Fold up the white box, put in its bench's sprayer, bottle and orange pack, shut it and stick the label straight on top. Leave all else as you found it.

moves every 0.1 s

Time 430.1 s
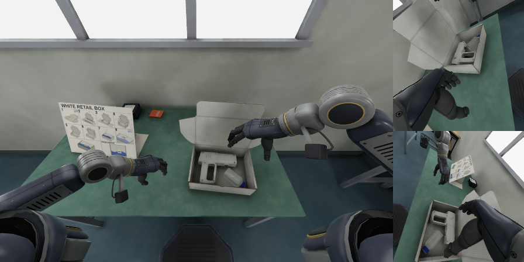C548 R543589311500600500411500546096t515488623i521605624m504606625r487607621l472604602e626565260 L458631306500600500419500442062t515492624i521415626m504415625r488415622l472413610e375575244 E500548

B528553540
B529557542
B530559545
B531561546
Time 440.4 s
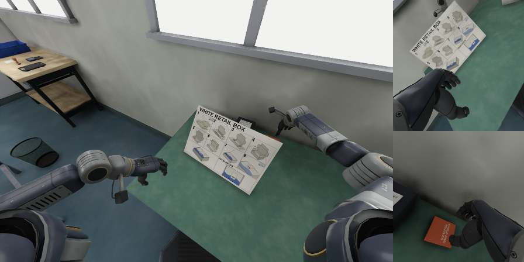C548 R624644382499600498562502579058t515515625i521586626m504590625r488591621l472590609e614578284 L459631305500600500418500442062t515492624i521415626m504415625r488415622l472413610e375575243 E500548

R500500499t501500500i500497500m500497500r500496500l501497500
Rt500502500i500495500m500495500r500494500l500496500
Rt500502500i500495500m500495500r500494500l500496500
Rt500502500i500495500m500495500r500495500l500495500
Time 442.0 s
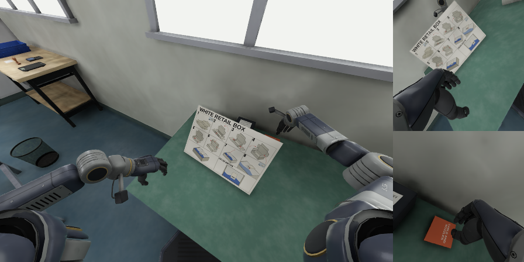C548 R624645382499600498562502579016t515530625i521558626m504563626r488567621l472566609e614578284 L459631305500600500418500442062t515492624i521415626m504415625r488415622l472413610e375575243 E500548

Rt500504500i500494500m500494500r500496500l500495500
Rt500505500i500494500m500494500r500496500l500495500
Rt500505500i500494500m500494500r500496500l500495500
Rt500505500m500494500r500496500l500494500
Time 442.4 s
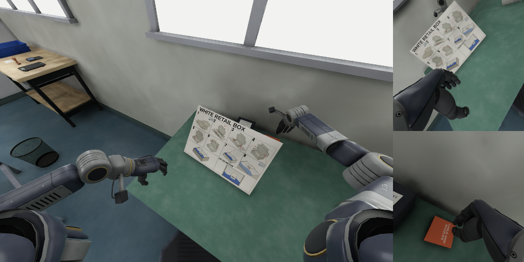C548 R624645382499600498562502579004t515535625i521552626m504556626r488562621l472559609e614578284 L459631305500600500418500442062t515492624i521415626m504415625r488415622l472413610e375575243 E500548

Rt500505500m500494499r500496500l500494500
R499499499500499500500t500493500i500509499m500509500r500503500l500507500
R499499498500498500500t500484500i501521501m500518500r500513500l501514500
R499499498500497500500t500476500i500531501m500527501r500519500l500525500
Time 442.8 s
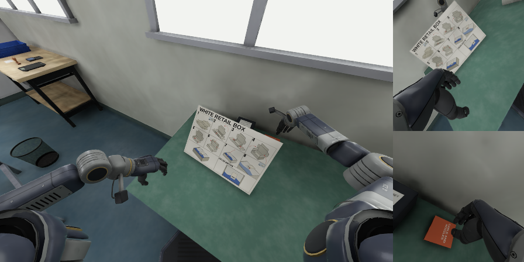C548 R624645382499600498560502580023t515527625i521563626m504566626r488568621l472567610e614578284 L459631305500600500418500442062t515492624i521415626m504415625r488415622l472413610e375575243 E500548

R499499498501496500500t500474500i500527501m500526500r500523500l500527499
R498499498501496500500t500473500i500528499m500526500r500526500l500523497
R498499498500496500500t500479500i500524499m500521500r500523501l501517495
R499499499500496500500t500485498m500516499r500516500l500512495
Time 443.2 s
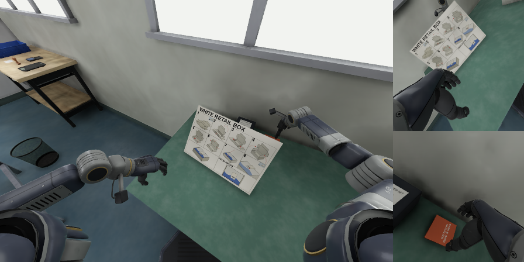C548 R623645382499600498555502584088t515496625i521599626m504598626r488599622l472597606e615579282 L459631305500600500418500442062t515492624i521415626m504415625r488415622l472413610e375575243 E500548

R499499499500496500500i500507499m500508499l500508496
R499499498500496500500t500496499
R498499498500497500500
R498505498501498500500
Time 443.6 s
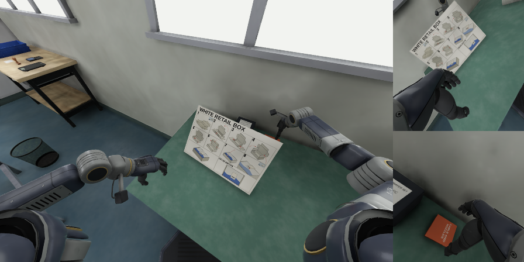C548 R623645382499600498551502586096t515490624i521603625m504603625r488604622l473599605e615579282 L459631305500600500418500442062t515492624i521415626m504415625r488415622l472413610e375575243 E500548

R499516498
R500524498501499499500
R499526499502499499500
R499525499502500499500e494510503
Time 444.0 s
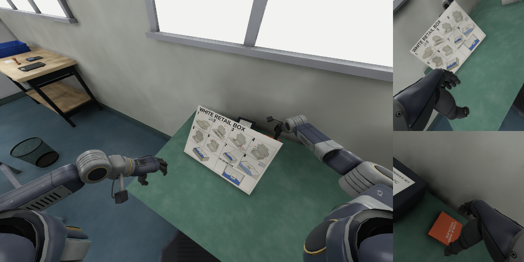C548 R623655381500600500549500587096t515490624i521603625m504603625r488604622l473599605e613584281 L459631305500600500418500442062t515492624i521415626m504415625r488415622l472413610e375575243 E500548

R500524499
R500520499501500499500
R499516499
R499512499501500500500
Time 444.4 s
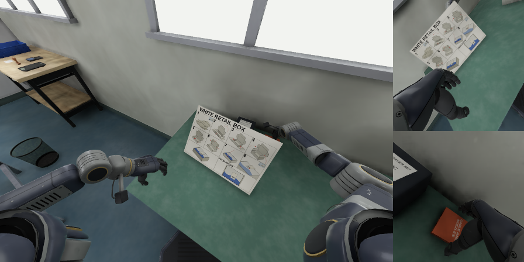C548 R623664381501600502549498587096t515490624i521603625m504603625r488604622l473599605e611588282 L459631305500600500418500442062t515492624i521415626m504415625r488415622l472413610e375575243 E500548

R500512499
R500509499
hold
R499500499
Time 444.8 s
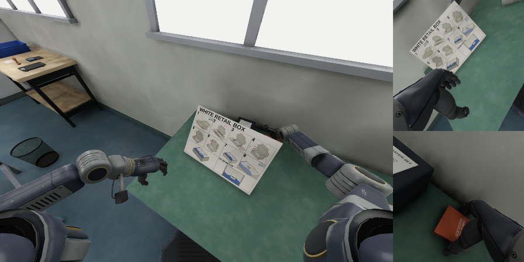C548 R623668381501600502549498587096t515490624i521603625m504603625r488604622l473599605e609590283 L459631305500600500418500442062t515492624i521415626m504415625r488415622l472413610e375575243 E500548

hold
hold
R500502499
R500504500t500507501i500494500m500496500r500497500l499495502
Rt500508501m500495500r500496500
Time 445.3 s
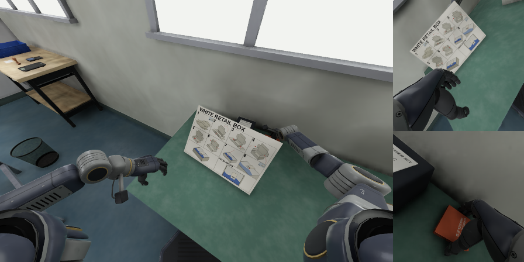C548 R623668382501600502550498587095t515491624i521599625m504602625r488602622l473595607e609591283 L459631305500600500418500442062t515492624i521415626m504415625r488415622l472413610e375575244 E500548

Ri500495500m500495500l500494502
Rt500508501i500495500m500494500r500496500l500494501
Rt500508501i500494500m500494500r500496500l500495501
Ri500495500m500494501r500496500l499498500
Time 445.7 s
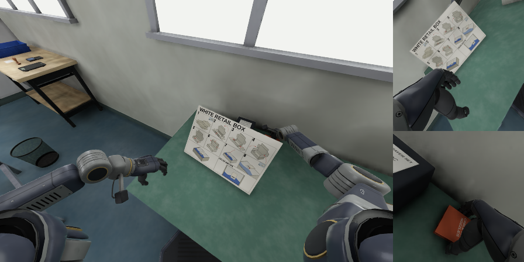C548 R623668382501600502549498587086t514494624i521592625m504597625r488597622l474583611e609591284 L459631306500600500418500442062t515492624i521415626m504415625r488415622l472413610e376575244 E500548

Rt501508501i500495500m500494501r500496500l499501499
R501502499t501508501i500494500m500494500r500496500l499503498
Rt501508501r500496500l499504498
Rt500503501i500499500m500495500r500496500l499505498
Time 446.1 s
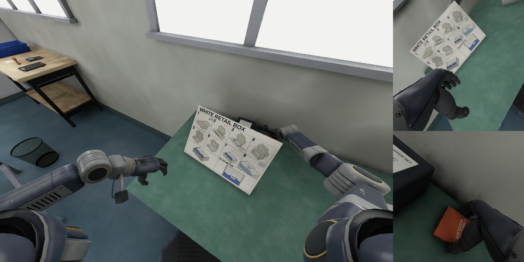C548 R623668382501600502549498587079t515496624i521588625m504592625r488592622l474582611e609591284 L459631306500600500418500442062t515492624i521415626m504415625r488415622l472413610e376575244 E500548

Rm500495500r500496500l499508498
Rm500495500r500496500
Rt500502500m500495500r500496500
Rm500495500r500496500
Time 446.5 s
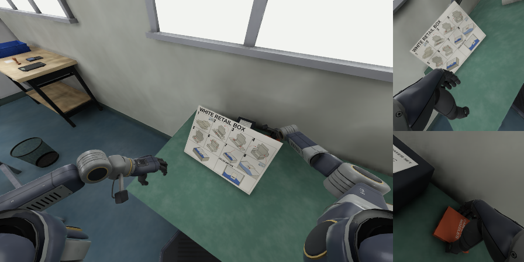C548 R623668382501600502549498587078t515495624i521588625m504588625r488588622l472590609e609591284 L459631306500600500418500442062t515492624i521415626m504415625r488415622l472413610e376575244 E500548

Rt500502500r500501500
Rm500495500r500501500
Rt500509501i500497500m500499500r500500499
Rt500515502i500494500m500498500r500499500
Rt501520502i500492500m500497500r500498500
Rt501519502m500496500r500498500
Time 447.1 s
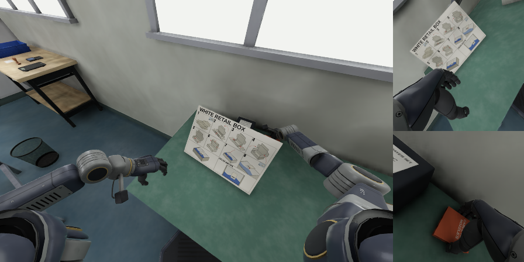C548 R623668382501600502549498587076t515496624i521586625m504587625r488587622l472590609e609591284 L459631306500600500418500442062t515492624i521415626m504415625r488415622l472413610e376575244 E500548

Ri499492500m500495500
hold
Rr500498500
R501502499
R501498499
R501493499
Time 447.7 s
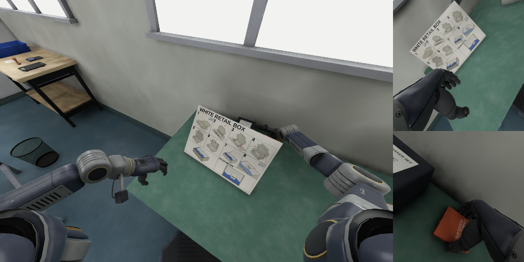C548 R623668382501600502549498587074t515498624i521586625m504587625r488587621l472590609e609591284 L459631306500600500418500442062t515492624i521415626m504415625r488415622l472413610e376575244 E500548

R500487499
R500482499e507490498
R500476499
R500470499t499516501
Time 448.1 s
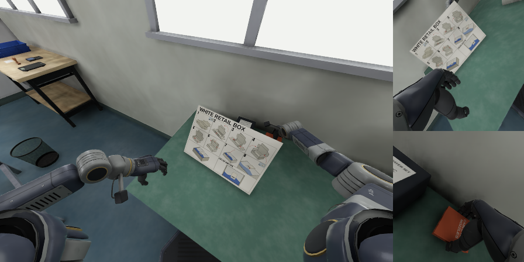C548 R623660382501600502550498587074t515498625i521586625m504587625r488587622l472590609e612587282 L459631305500600500418500442062t515492624i521415626m504415625r488415622l472413610e375575243 E500548

R499468499
R500469499
R500473499e506485500
R500479499
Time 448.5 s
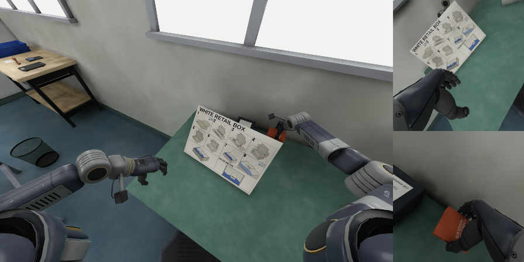C548 R623647382501600502550498587074t515498624i521586625m504587625r488587622l472590609e615581280 L459631305500600500418500442062t515492624i521415626m504415625r488415622l472413610e375575243 E500548

R499486499
R499492499
R499496499
hold
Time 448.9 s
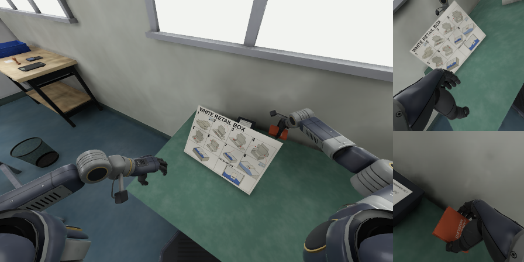C548 R623644382501600502550498587074t515498624i521586625m504587625r488587622l472590609e616579280 L459631305500600500418500442062t515492624i521415626m504415625r488415622l472413610e375575243 E500548

hold
hold
R497483491500498500500
R494467482500497500500
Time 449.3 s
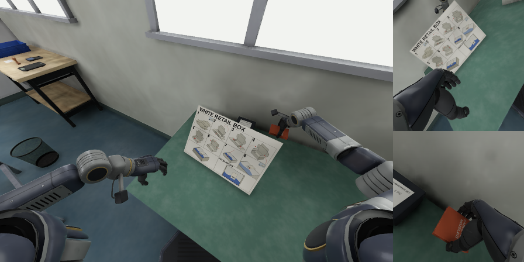C548 R622639379501600502548498588074t515498624i521586625m504587625r488587622l472590609e618578278 L459631305500600500418500442062t515492624i521415626m504415625r488415622l472413610e375575243 E500548

R493461478500496500500t498516501i501491500
R492462478499496500500e512482482
R493462479499496500500e511479482
R493463479499496501500e509481484
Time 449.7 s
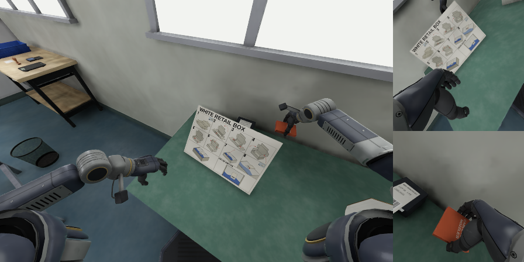C548 R619622370501600502542498591074t514498624i522586625m504587625r488587622l472590609e623570269 L459631305500600500418500442062t515492624i521415626m504415625r488415622l472413610e375575243 E500548

R493463479499495501500e508481483
R492462479499495501500
R491463478499495500500
R490463478500495500500t501516501
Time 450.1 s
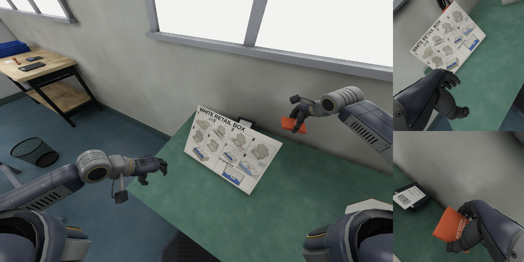C548 R615606361501600501535499594074t514498624i522586625m504587625r488587622l472590609e627563261 L459631305500600500418500442062t515492624i521415626m504415625r488415622l472413610e375575244 E500548

R487466478500493500500e504485484
R483469477499490501500e502485484
R477474475499487501500e502489484
R473479475500484500500
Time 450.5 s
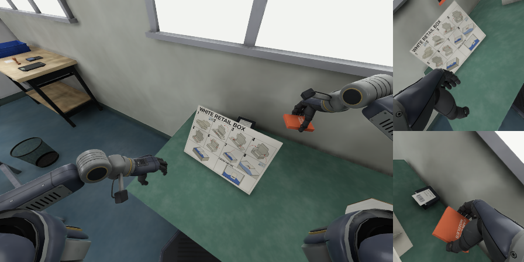C548 R607594351500600500519500598074t514498624i522586625m504587625r488587622l472590609e628557252 L459631305500600500418500442062t515492624i521415626m504415625r488415622l472413610e375575244 E500548

R470485476500483500500
R469491477499483500500
R468495480500482501500e500503492
R468498481500482501500
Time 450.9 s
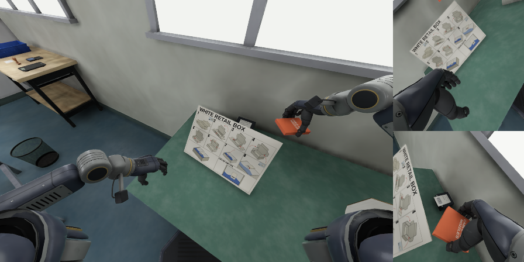C548 R593590341500600501492499600074t514498624i522586625m504587625r488587622l472590609e629557247 L459631306500600500418500442062t515492624i521415626m504415625r488415622l472413610e375575244 E500548

R469498481500482500500
R469498481500482500500
R468498481499482500500
R468498481499482501500e500503502
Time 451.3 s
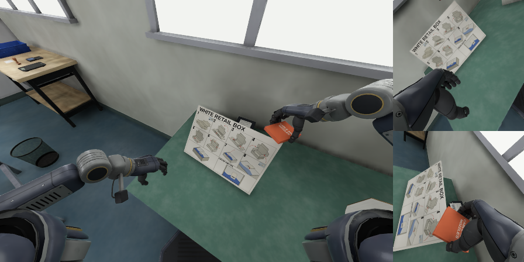C548 R579589333501600500464500593074t514498624i522586625m504587625r488587622l472590609e629561246 L459631306500600500418500442062t515492624i521415626m504415625r488415622l472413610e375575244 E500548

R468499481500482501500
R469499480500482500500
R469498480500482500500
R468498481500483500500
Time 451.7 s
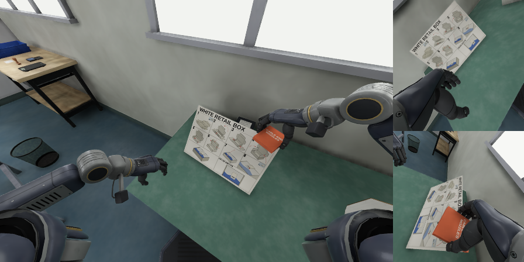C548 R565589325500600501440500580074t514498624i522586625m504587625r488587622l472590609e629563248 L459631306500600500418500442062t515492624i521415626m504415625r488415622l472413610e375575244 E500548

R468498481500483500500e499500512
R469498481500482501500e499501512
R469498481500482501500e497502517
R469499481499483500500e498500519
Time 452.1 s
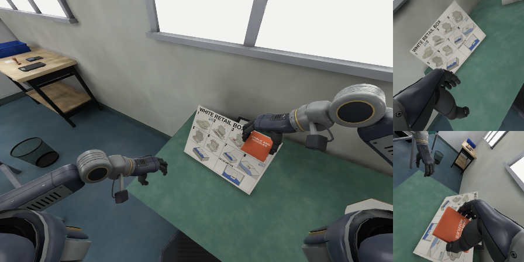C548 R551589317500600500421500561074t514498624i522586625m504587625r488587622l472590609e628564254 L459631306500600500418500442062t515492624i521415626m504415625r488415622l472413610e375575244 E500548

R474499483499485500500t501515501i499491500
R479499487500488500500
R486499491500492500500
R493499494500496501500
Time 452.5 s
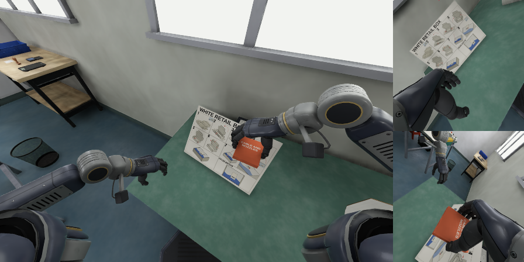C548 R543589312501600500412500547074t515498624i521587625m504587625r488587622l472590609e627564260 L459631306500600500418500442062t515492624i521415626m504415625r488415622l472413610e376576244 E500548

R497499497500498501500
hold
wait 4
R501500499
hold
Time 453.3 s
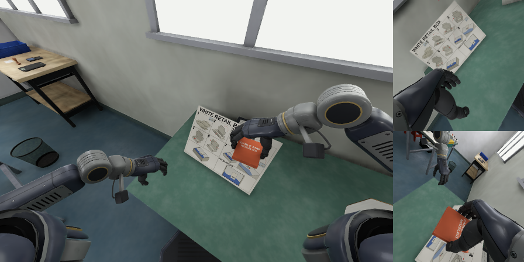C548 R542589312500600500411500546074t515498624i521587625m504587625r488587622l472590609e627564261 L459631306500600500418500442062t515492624i521415626m504415625r488415622l472413610e376576244 E500548

hold
hold
B499498499
B496494495
